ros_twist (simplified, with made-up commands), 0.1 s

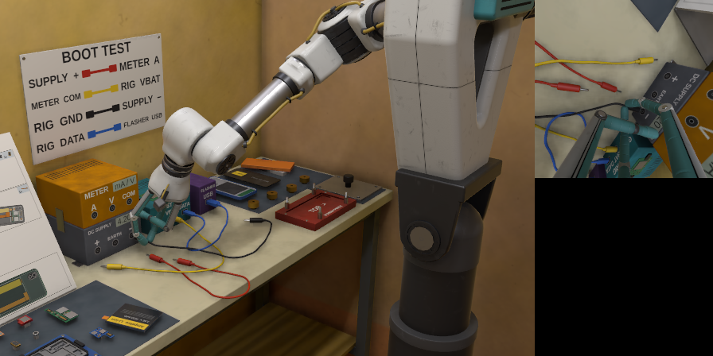R 662 -58 29, 43 2 -90, 90 2 43, 34, tips 0 53 154, 7 5 200, -6 5 200. Base. Camera -296 766 646, 57 -74 -36, -79 -62 1

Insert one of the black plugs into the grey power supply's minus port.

twist: {linear: {x: 0.013, y: 0.008, z: -0.001}, angular: {x: 0.00, y: 0.00, z: 0.00}}
gripper: {position: 0.046}
thumb: {thumb_x: 0.000, thumb_y: 0.000, thumb_z: 0.000}
index: {index_x: 0.000, index_y: 0.000, index_z: 0.000}
middle: {middle_x: 0.000, middle_y: 0.000, middle_z: 0.000}
cmd_vel: {linear: {x: 0.000, y: 0.000}, angular: {z: 0.00}}
